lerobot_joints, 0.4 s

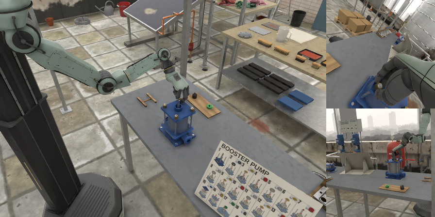R joints -49 36 71 -36 -96 71, 593 418 213, 1 0 -100, 87 -49 0, 14, tips 16 40 148, 32 74 150, 8 72 149, -13 50 68. Torso joints 822. Base. Camera 850 -624 1049, -25 72 -65, 95 33 0
{"j1.pos": -49.3, "j2.pos": 35.8, "j3.pos": 71.0, "j4.pos": -36.5, "j5.pos": -96.3, "j6.pos": 71.0, "grip.pos": 12, "thumb_x.pos": 15.9, "thumb_y.pos": 39.7, "thumb_z.pos": 147.7, "index_x.pos": 31.9, "index_y.pos": 73.5, "index_z.pos": 150.3, "middle_x.pos": 7.9, "middle_y.pos": 71.8, "middle_z.pos": 148.9, "ring_x.pos": -13.0, "ring_y.pos": 50.3, "ring_z.pos": 67.7, "t1.pos": 821.8, "forward.pos": 0.0, "left.pos": 0.0, "turn_left.pos": 0.0}

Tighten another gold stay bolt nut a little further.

{"j1.pos": -49.3, "j2.pos": 35.9, "j3.pos": 71.0, "j4.pos": -36.4, "j5.pos": -96.3, "j6.pos": 71.0, "grip.pos": 26, "thumb_x.pos": 18.9, "thumb_y.pos": 31.0, "thumb_z.pos": 148.7, "index_x.pos": 30.9, "index_y.pos": 80.6, "index_z.pos": 149.7, "middle_x.pos": 7.9, "middle_y.pos": 80.4, "middle_z.pos": 149.9, "ring_x.pos": -12.9, "ring_y.pos": 48.0, "ring_z.pos": 77.4, "t1.pos": 821.8, "forward.pos": 0.0, "left.pos": 0.0, "turn_left.pos": 0.0}
